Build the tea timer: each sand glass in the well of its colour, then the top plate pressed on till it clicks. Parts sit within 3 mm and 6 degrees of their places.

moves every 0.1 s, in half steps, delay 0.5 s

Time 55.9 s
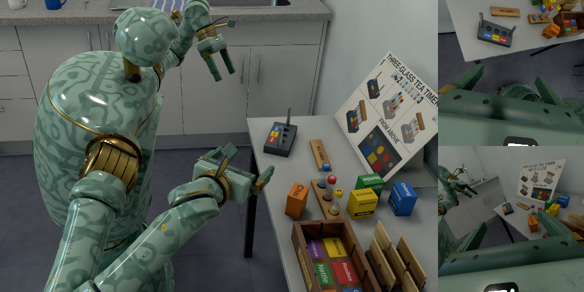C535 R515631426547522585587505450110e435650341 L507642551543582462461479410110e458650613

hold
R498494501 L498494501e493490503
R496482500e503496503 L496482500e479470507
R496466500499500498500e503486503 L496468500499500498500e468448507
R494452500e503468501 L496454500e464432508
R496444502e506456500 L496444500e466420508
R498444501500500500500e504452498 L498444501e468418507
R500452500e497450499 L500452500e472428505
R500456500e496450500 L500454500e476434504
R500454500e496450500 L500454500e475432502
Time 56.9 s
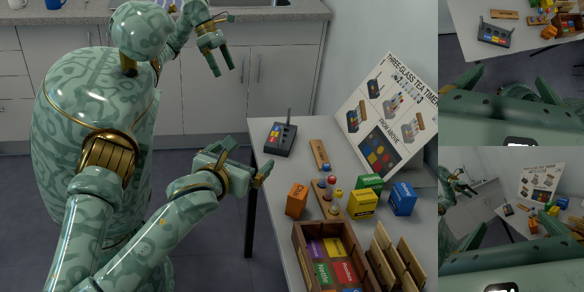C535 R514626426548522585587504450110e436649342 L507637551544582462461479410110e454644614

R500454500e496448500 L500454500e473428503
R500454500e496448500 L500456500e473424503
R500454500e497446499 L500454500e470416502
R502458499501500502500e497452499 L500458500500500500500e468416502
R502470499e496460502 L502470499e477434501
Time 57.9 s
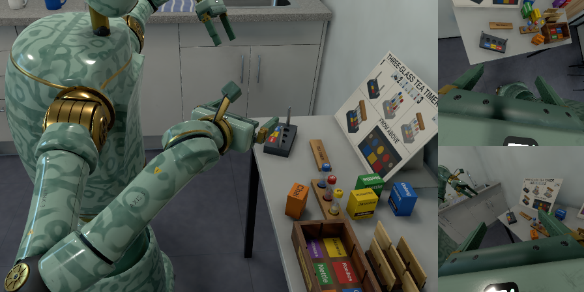C535 R514601426548522585587505450110e436622341 L507612551543582462461480410110e438602616

hold
B499501498
B498505492
B496509483
B493514474
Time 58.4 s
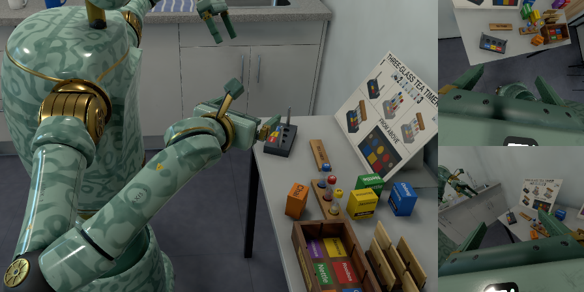C535 R515600426548522585587505450110e435620342 L508611551543582462461479410110e436598616

B491519466
B490523458
B488527450
B487532443
B486535437
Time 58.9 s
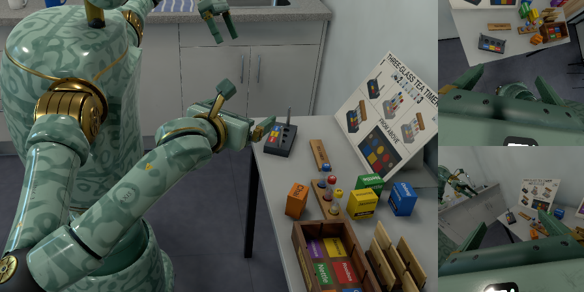C535 R512600425551522583585505447110e431620343 L509611550542582461457479412110e439597618

B484538431
B483541426
B482543422
B482545420
B482546418
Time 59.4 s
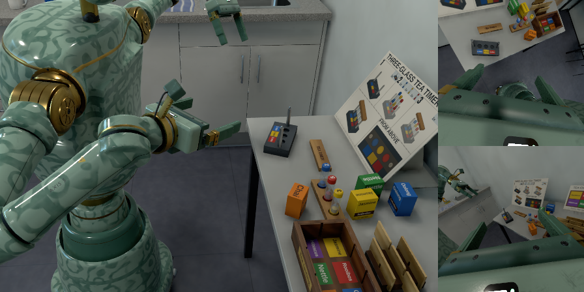C535 R495600422565522573574505433110e403620355 L514611545534582454442480421110e456597624

B482547416
B481547416
B481546417
B482545418
B482544421
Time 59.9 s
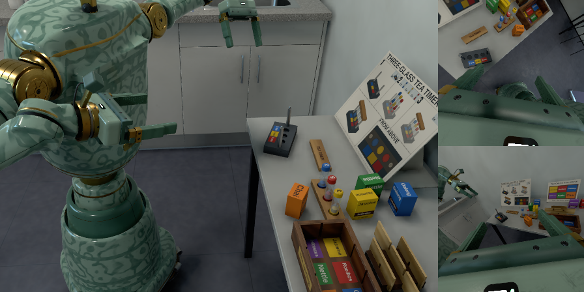C535 R468600423583522552552505415110e362620383 L521611536520582446423480440110e487597628

B483542425
B484540429
B485537434
B486533440
B487529447
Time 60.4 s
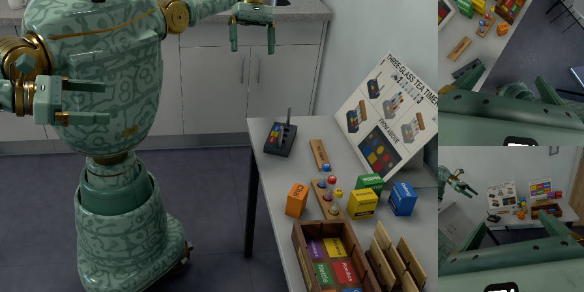C535 R441600433594522524524505403110e328620428 L526611525503582443408479467110e521597623

B489526454
L500498500 B491521462
B492516469
B494512478
B497507487
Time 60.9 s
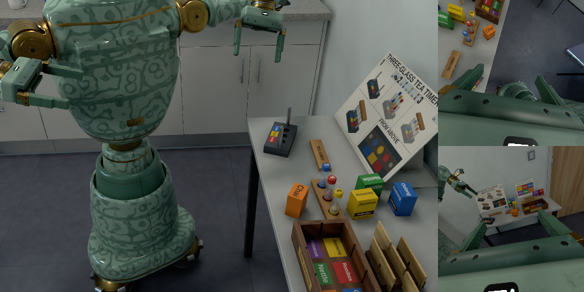C535 R423600447598522500499505400110e311620471 L527611515488582444403479490110e547597610

hold
hold
hold
hold
hold
